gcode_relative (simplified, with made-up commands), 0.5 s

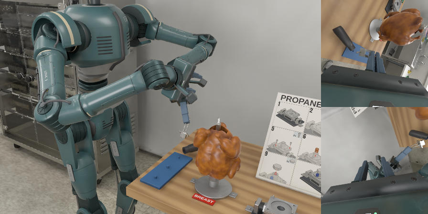R 502 -55 1166, 3 94 -35, -24 -33 -91, 38. L 447 -2 1007, 50 -45 -74, 26 -74 63, 3. Base. Camera 955 -879 1468, -53 76 -38, 81 58 1

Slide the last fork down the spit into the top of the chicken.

T1 G91 G1 X5.6 Y60.1 Z18.5 A10.2 B2.7 C-4.7 S37.8
T2 G91 G1 X7.7 Y45.5 Z57.7 A-18.6 B-0.1 C6.2 S0.2
